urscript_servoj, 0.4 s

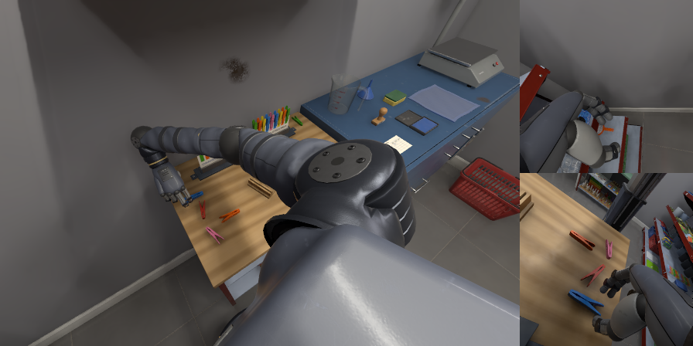R joints 56 26 -60 47 82 -109 -134, 517 -266 36, -4 -6 -100, -89 45 0, 38, tips 15 20 124, 24 73 125, 6 73 125, -10 40 66, -22 39 59. L joints 53 67 -55 111 48 -71 53, 551 350 211, 0 0 -100, -98 -19 0, 36, tips 15 -21 124, 24 -72 125, 6 -73 125, -10 -40 66, -21 -39 60. Torso joints 809. Base. Head -58 52. Camera 90 -64 664, 33 -53 -79, -85 -53 0
servoj([0.9835, 0.4527, -1.0513, 0.8159, 1.4309, -1.8976, -2.3442]) # right
rq_move(155) # right
set_thumb([0.015, 0.020, 0.124]) # right
set_index([0.024, 0.073, 0.125]) # right
set_middle([0.006, 0.073, 0.125]) # right
set_ring([-0.010, 0.040, 0.066]) # right
set_little([-0.022, 0.039, 0.059]) # right
servoj([0.9271, 1.1727, -0.9597, 1.9323, 0.8459, -1.2452, 0.9318]) # left
rq_move(158) # left
set_thumb([0.015, -0.021, 0.124]) # left
set_index([0.024, -0.072, 0.125]) # left
set_middle([0.006, -0.073, 0.125]) # left
set_ring([-0.010, -0.040, 0.066]) # left
set_little([-0.021, -0.039, 0.060]) # left
set_torso([0.809])
set_base([0.000, 0.000, 0.0000])
set_head([-1.0151, 0.9032])

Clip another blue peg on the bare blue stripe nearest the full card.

servoj([0.9792, 0.4490, -1.0515, 0.8047, 1.4264, -1.8870, -2.3519]) # right
rq_move(171) # right
set_thumb([0.015, 0.024, 0.124]) # right
set_index([0.024, 0.069, 0.125]) # right
set_middle([0.006, 0.069, 0.125]) # right
set_little([-0.021, 0.040, 0.059]) # right
rq_move(159) # left
set_ring([-0.010, -0.041, 0.066]) # left
set_little([-0.021, -0.040, 0.060]) # left
set_base([0.000, 0.000, -0.0001])
